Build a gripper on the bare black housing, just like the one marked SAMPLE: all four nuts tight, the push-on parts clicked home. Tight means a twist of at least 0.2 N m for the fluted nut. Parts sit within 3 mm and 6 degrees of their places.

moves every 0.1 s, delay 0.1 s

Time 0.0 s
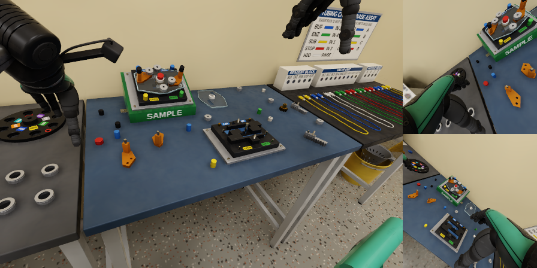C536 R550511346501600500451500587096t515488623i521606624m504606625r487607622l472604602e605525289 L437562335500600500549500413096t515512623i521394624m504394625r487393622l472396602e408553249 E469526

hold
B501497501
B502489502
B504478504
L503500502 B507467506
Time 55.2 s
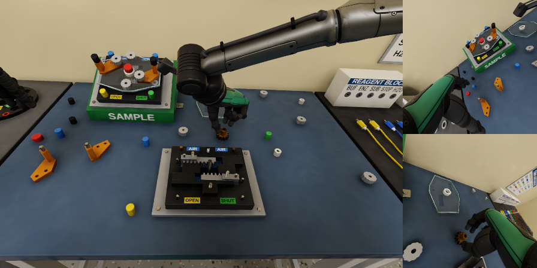C543 R516581345510599501568492573024t515527625i524566625m506567625r490540566l478539560e568501298 L421554311500600500509500400096t515512623i521394624m504394625r487393622l472396602e376548228 E484532

hold
R500500500501500501500
hold
hold
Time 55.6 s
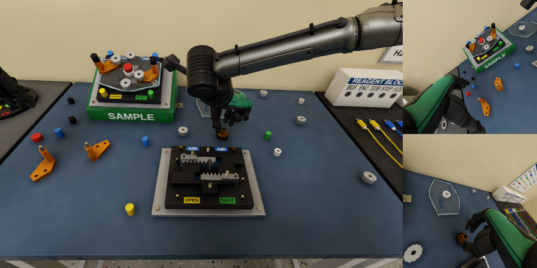C543 R516581345504600506568493573024t515527625i524566625m506567625r490540566l478539560e573504298 L421554311500600500509500400096t515512623i521394624m504394625r487393622l472396602e376548228 E484532

R500505499t500506500i500496500m500495500
R500510500
R500511500t500506500i500496500m500495500
R500508500t500505500i500496500m500495500
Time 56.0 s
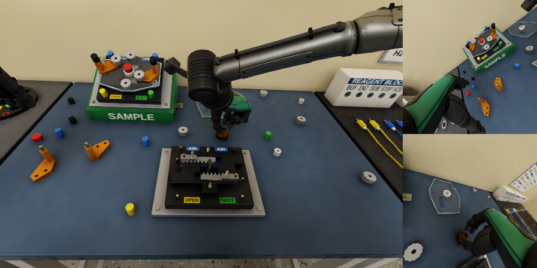C543 R516583345504600506568493573017t515531625i524563625m506563625r490540566l478539560e573505298 L421554311500600500509500400096t515512623i521394624m504394625r487393622l472396602e376548229 E484532

Rt500505500i500496500m500495500
Rt500505500i500496500m500498500
R500500500t500502499i500499500
Rt500507497i499498499m500496498l501500499
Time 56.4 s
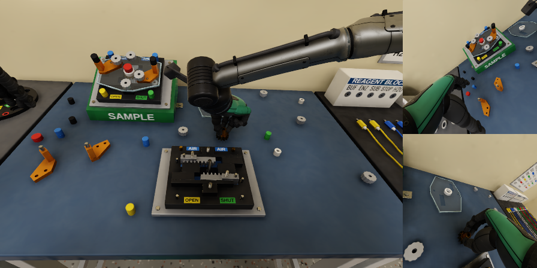C543 R516586345504600506568493573010t516534625i524559625m506560626r490540566l478539560e572506299 L421554311500600500509500400096t515512623i521394624m504394625r487393622l472396602e376548229 E484532

Rt500512496i498496498m500493497r500500497l501500497
Rt500511496m500494497
R500499499t500510497r500500497l501500497
R500493499r500500497l501501497
R500484498i500496499
R498472493500502500500r500500497l500500498
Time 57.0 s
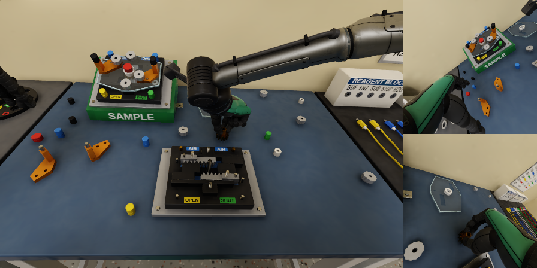C543 R516585344504600506568493573008t516536624i523559625m507559625r490540562l479539556e572506299 L421554311500600500509500400096t515512623i521394624m504394625r487393622l472396602e376548228 E484532

R495463484500504500500r500501497l500500498e500483492
R492460473500506500500t500511497m499494498l500500498e495479491
R489463464500508500500t501513496i499495498m499493497r500501498l500501498
R487469458500510500500t501514495m499492497r500501498
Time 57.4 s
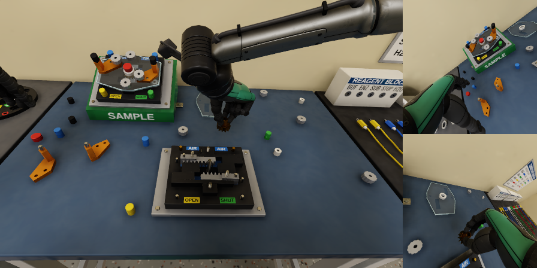C543 R514572338504600506572493569008t516536624i524559625m506559625r490541558l479540553e573499296 L421554311500600500509500400096t515512623i521394624m504394625r487393622l472396602e376548228 E484532

R485476454499511499500l500501499e481479493
R484484452499511499500r499501499l500501499e475474490
R485491454499511500500r499501499e472471486
R489503463499509500500e477481490
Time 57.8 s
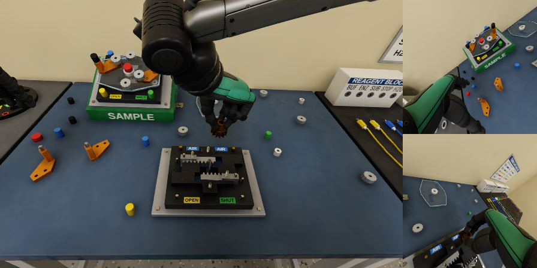C543 R509561321505600506581492558007t516537624i524559625m505559626r490542557l478541552e566491292 L421554311500600500509500400096t515512623i521394624m504394625r487393622l472396602e376548228 E484532

R493512475500506500500e482493498
R497515488499503500500e489502503
R499512496t500512496i499494498m500492496
R500507499
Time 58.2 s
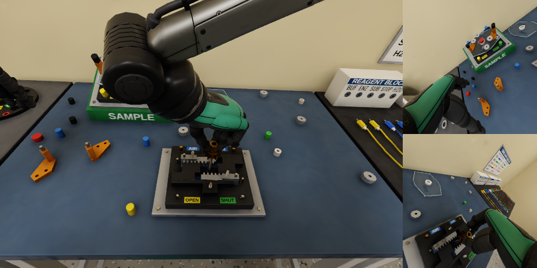C543 R506565310506600506586492550007t516537624i524559625m505559626r490542556l478541551e559486291 L421554311500600500509500400096t515512623i521394624m504394625r487393622l472396602e376548229 E484532

R500502500
hold
hold
R499500500498489498500
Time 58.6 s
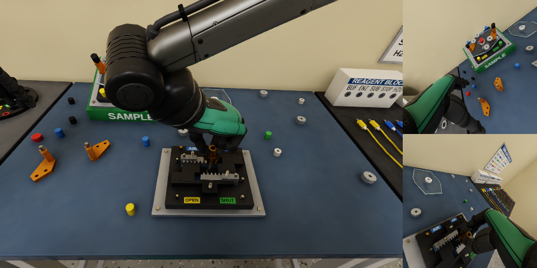C543 R505567310506600505586493550007t516537624i524558625m505559625r490542556l478541551e558487291 L421554311500600500509500400096t515512623i521394624m504394625r487393622l472396602e376548229 E484532

R498501500495479496500
R499502500496482496500
hold
R500501499
